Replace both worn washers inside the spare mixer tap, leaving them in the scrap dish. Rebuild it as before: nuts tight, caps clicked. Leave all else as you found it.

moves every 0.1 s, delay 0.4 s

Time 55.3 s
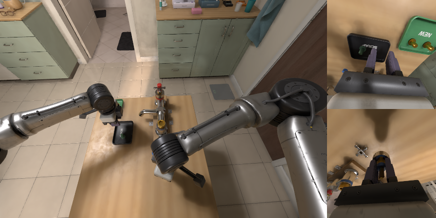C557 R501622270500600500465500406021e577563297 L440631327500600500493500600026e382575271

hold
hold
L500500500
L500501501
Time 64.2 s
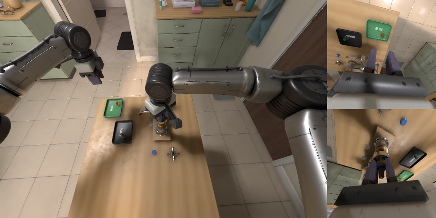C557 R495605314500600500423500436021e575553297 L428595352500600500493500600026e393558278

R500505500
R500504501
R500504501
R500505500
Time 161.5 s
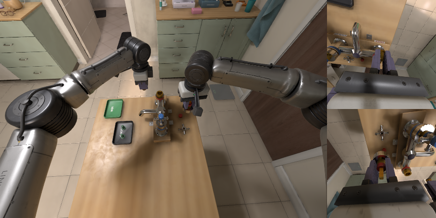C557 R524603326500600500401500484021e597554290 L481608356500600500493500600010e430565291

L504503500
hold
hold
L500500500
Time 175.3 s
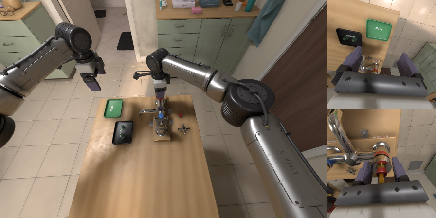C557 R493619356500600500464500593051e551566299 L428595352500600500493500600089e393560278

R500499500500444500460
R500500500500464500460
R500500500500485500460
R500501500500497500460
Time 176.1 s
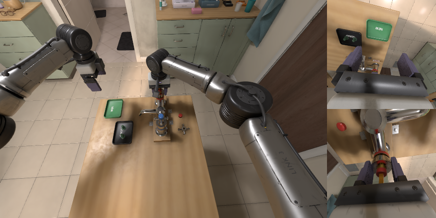C557 R493620356500600500400500491044e551567299 L428596352500600500493500600089e393561278

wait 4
R500501500500525500500e501497501
R500501500501549500500
R500501500500560500500
R500501500500561500500e499498500 Le500500500
R500501500500561500500
R500501500500561500500
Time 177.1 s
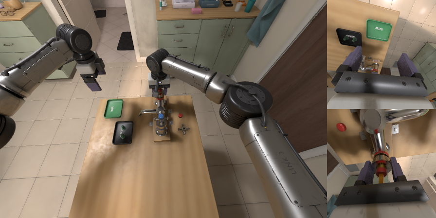C557 R493620356500600500401500513044e551566299 L428596352500600500493500600089e393561278

R500501500500562500500e500498500 Le500499500
R500501500500562500500
R500501500500562500500
R500501500500561500500e500499499
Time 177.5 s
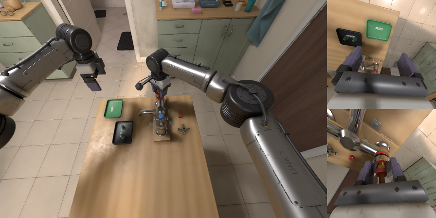C557 R493620356500600500445500584044e551566299 L428596352500600500493500600089e393561278

R500501501500561500500
R500501501500561500500e499497499
R500501501501561500500
R500501501501562500500
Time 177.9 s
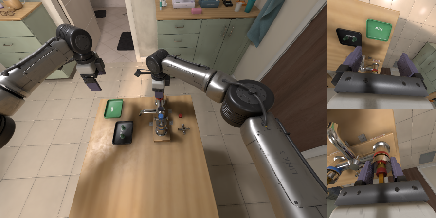C557 R493620356500600500529500596044e551566299 L428596352500600500493500600089e393561278

R500501501500562500500e499496499
R500501501500562500500
R500501501500561500500
R500501501501561500500
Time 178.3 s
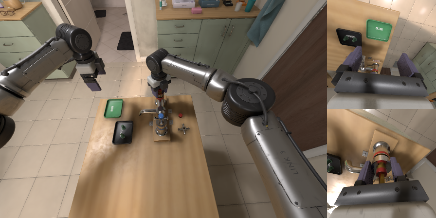C557 R493620356500600500592500540044e551564299 L428596352500600500493500600089e393560278

R500501501501562500500e499496500
R500501501500562500500
R500501501500561500500
R501501501501557500510
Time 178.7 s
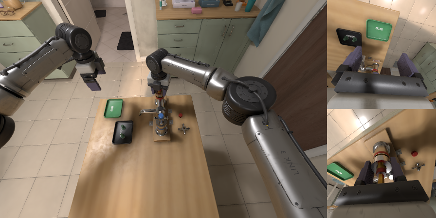C557 R493620356500600500590500456044e550563299 L428596352500600500493500600089e393560279

R501501501501537500507
R501501501500515500500
R501501501500503500500
hold
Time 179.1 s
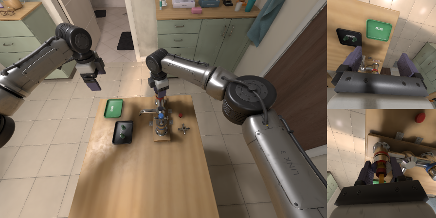C557 R493620356500600500524500403044e550562299 L428596352500600500493500600089e393560279

hold
R499500499501496500500
R499500499500476500500e499497500
R500499500500454500500
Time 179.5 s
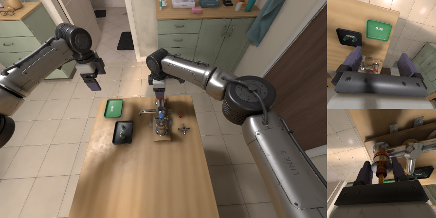C557 R493620356500600500501500400051e550562299 L428596352500600500493500600089e393560278

R500499501500442500500
R500500500500440500500
R500501500500440500500e500502500
R500500500500440500500
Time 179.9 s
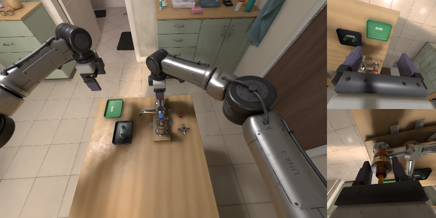C557 R493620356500600500523500403051e550562299 L428596352500600500493500600089e393560279

R500499500500439499500
R500500500500439500500e499501501
R500500500500440500500
R500500500500440500500
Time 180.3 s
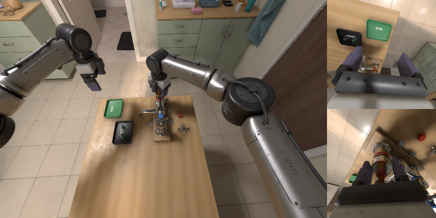C557 R493620356500600500588500452051e551563299 L428596352500600500493500600089e393560279

R500501500500440499500
R500501500500439500500e500501500 Le500499500
R500500500500439500500
R500499500500440500500
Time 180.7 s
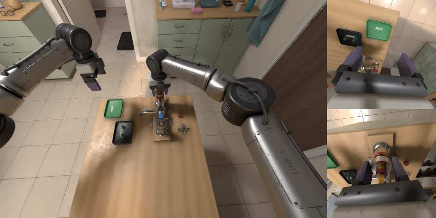C557 R493620356500600500593500536051e551565299 L428596352500600500493500600089e393561278

R500500500500440500500
R500500500500440500500e500500500 Le500501500
R500500500500440499500
R500500500500440499500
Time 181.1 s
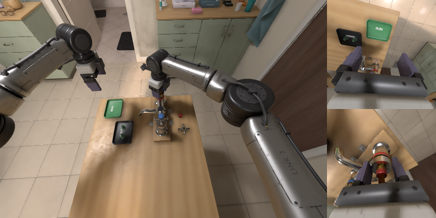C557 R493620356500600500534500594051e551566299 L428596352500600500493500600089e393560278

R500500500500439500500e501502501
R500500500500439500500
R500500500500440500500
R500500500500444500460e501500501
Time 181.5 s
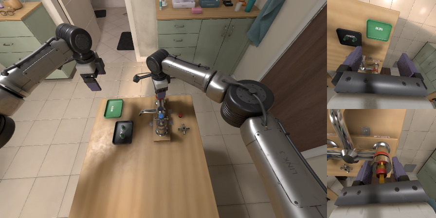C557 R493620356500600500452500587051e551567299 L428596352500600500493500600089e393561278

R500500500500463500460
R500500500500485500460
R500500500500498500460
R500500500500500500490
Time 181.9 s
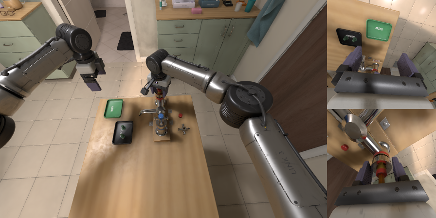C557 R493620356500600500402500521051e551567299 L428596352500600500493500600089e393561278

R500500500500500500490
R500500500500500500490
hold
hold
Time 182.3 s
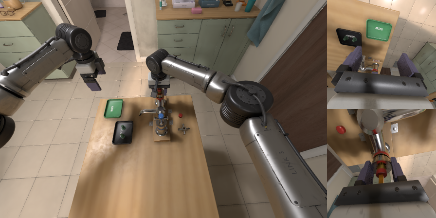C557 R493620356500600500400500498044e551567299 L428596352500600500493500600089e393560278

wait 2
R500500500500525500500
R500500500500549500500e500499500
R500500500500560500500
R500500500500561500500e500498500
R500500500500561500500
R500500500500561500500e500497500
R500500500500562500500
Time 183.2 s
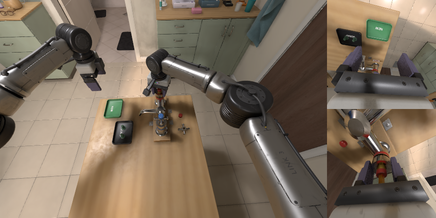C557 R493620356500600500413500550044e551567299 L428596352500600500493500600089e393560278

R500500500500562500500
R500500500500561500500e500497500 Le500500499
R500501501501561500500
R500501501501562500500
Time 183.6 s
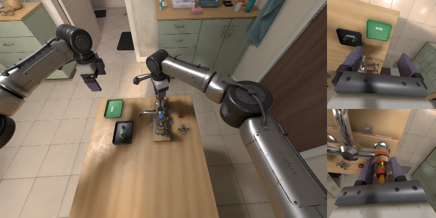C557 R493621356500600500482500598044e551567299 L428597352500600500493500600089e393561278

R500500501501562500500e500498500
R500501501500561500500
R500501501500561500500e499495499
R500501501501561500500
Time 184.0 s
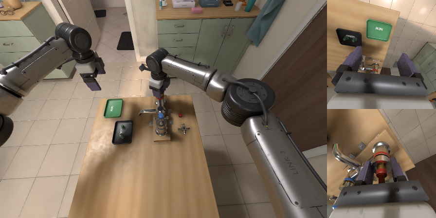C557 R493620356500600500564500577044e551565299 L428595352500600500493500600089e393559278

R500501501501562500500
R500501501500562500500
R500501501500561500500e498497500
R500501501500561500500
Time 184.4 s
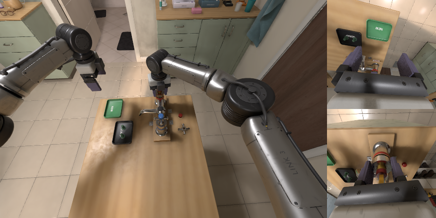C557 R493620356500600500600500501044e551563299 L428596352500600500493500600089e393559278

R500501501500561500500
R500501501500562500500e498497500
R501501501500558500510
R501501501500537500507
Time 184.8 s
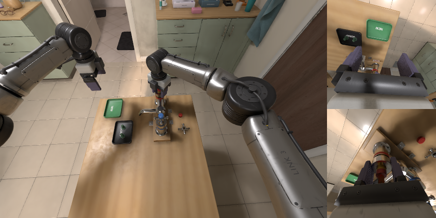C557 R493620356500600500565500424044e550563299 L428596352500600500493500600089e393559278

R501501501500515500500
hold
R500500500
hold
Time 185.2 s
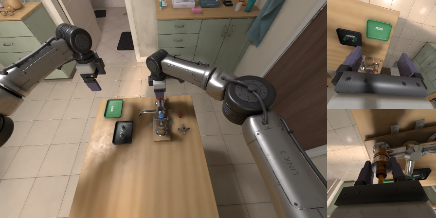C557 R493621356500600500496500400044e550562299 L428596352500600500493500600089e393560278

R499500499500495500500
R500500500500475500500
R500500500500454500500e500501500
R501500500500442500500
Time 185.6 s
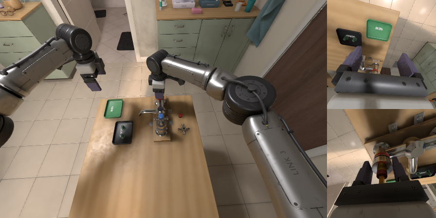C557 R493621356500600500494500400051e550562299 L428596352500600500493500600089e393560278

R500500500500439500500
R500500500500438500500e501503500
R500500500500438500500
R500500500500438500500
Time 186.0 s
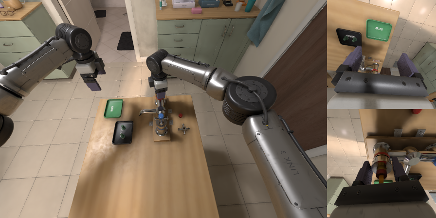C557 R493620356500600500546500411051e550562299 L428595352500600500493500600089e393559278

R500500500500439500500e498501501
R500500500500439500500
R500500500501438500500
R500501500500438500500e500503500
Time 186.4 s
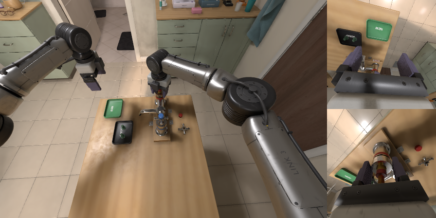C557 R493620356500600500598500479051e551564299 L428595352500600500493500600089e393559278

R500500500500439499500
R500499500500439500500
R500500500500438500500e501501500 Le500501500
R500500500500438500500
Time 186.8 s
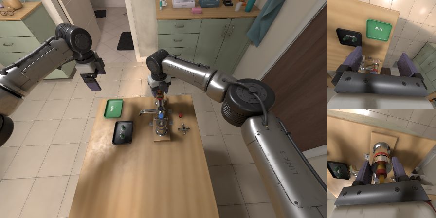C557 R493621356500600500579500561051e551565299 L428596352500600500493500600089e393560278

R500500500501439500500
R500500500500439500500e501501501
R500500500500439500500
R500500501500438500500
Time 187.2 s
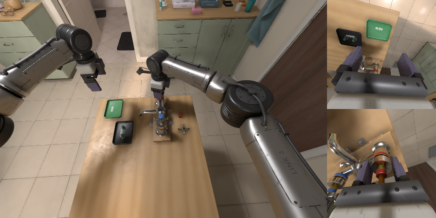C557 R493621356500600500504500600051e551566299 L428596352500600500493500600089e393560278

R500500500500438500500e500501500 Le500501500
R500500500500439500500
R500500500500439500500
R500501500500439500500e500500501
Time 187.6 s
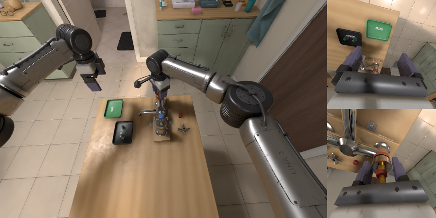C557 R493621356500600500426500567051e551567299 L428596352500600500493500600089e393560278

R500500500500442500460
R500499500501462500460
R500500500500485500460
R500500500500498500500
